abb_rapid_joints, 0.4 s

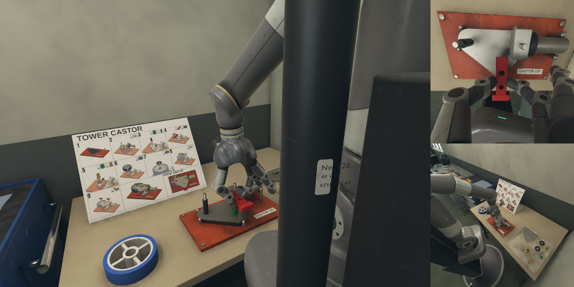R joints -11 -11 22 139 -15 62 83, 310 161 94, 1 -6 -100, 38 -92 5, 16, tips 0 -22 174, 30 99 175, 0 17 176, -30 99 175. Torso joints 678. Base. Camera -244 256 435, 95 -7 -31, -9 -99 -6
MoveAbsJ [-11.4,-10.6,22.1,138.5,-15.2,61.8,83.3], vmax, fine, tool0;
g_MoveTo 15.5;
Set_thumb [0.0,-22.1,174.1];
Set_index [30.3,99.2,175.1];
Set_middle [0.0,16.8,175.5];
Set_ring [-30.3,99.1,175.1];
Set_torso [678.1];
Set_base [0.0,0.0,0.0];

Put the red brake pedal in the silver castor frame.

MoveAbsJ [-11.3,-9.7,22.4,139.2,-15.0,59.9,84.3], vmax, fine, tool0;
g_MoveTo 0.8;
Set_thumb [0.0,-2.9,166.2];
Set_index [30.3,99.0,175.2];
Set_middle [0.0,-10.2,162.2];
Set_ring [-30.3,99.0,175.2];
Set_base [0.1,0.0,0.0];
